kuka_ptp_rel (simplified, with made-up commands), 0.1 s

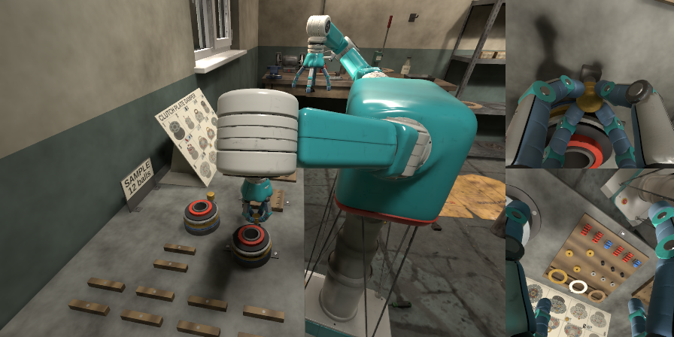R joints 91 87 -45 130 128 -106 -18, 281 -292 1152, 0 0 -100, 0 100 0, 126, tips 0 -72 123, 71 0 123, 0 71 123, -71 0 123. L joints 99 75 -108 136 -92 62 -34, 321 264 906, -1 0 -100, -37 -93 0, 18, tips 0 15 123, 15 0 123, 0 -16 123, -16 0 122. Torso joints 429. Camera 155 756 1366, 29 -81 -51, -94 -34 1

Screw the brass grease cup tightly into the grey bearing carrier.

L: PTP_REL {A1 0.54, A2 -0.10, A3 -0.65, A4 0.09, A5 -0.06, A6 -0.39, A7 -12.27}
L: GRIP(3.6)
